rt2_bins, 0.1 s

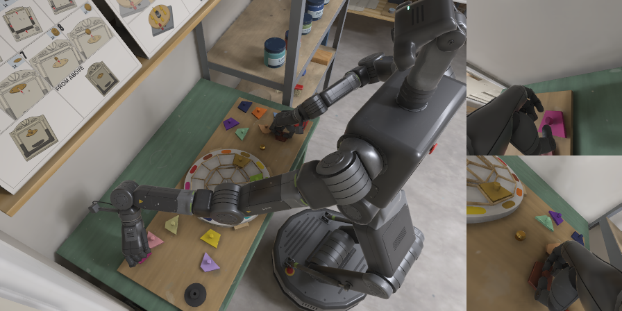R 365 -47 18, 0 0 -100, 95 31 0, 3, tips 18 32 106, 19 57 108, 6 44 74, -10 40 66, -21 39 59. L 410 642 41, 0 0 -100, 75 -67 0, 15, tips 18 -26 106, 17 -68 108, 6 -43 74, -10 -40 66, -21 -39 59. Base. Camera -90 641 1051, 42 -39 -82, -73 -68 -6

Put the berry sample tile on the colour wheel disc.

0 128 128 132 128 128 128 255 128 128 128 128 128 128 128 128 128 128 128 128 128 128 128 128 128 128 128 128 128 215 128 128 128 128 128 128 128 128 128 128 128 128 128 128 128 128 128 128
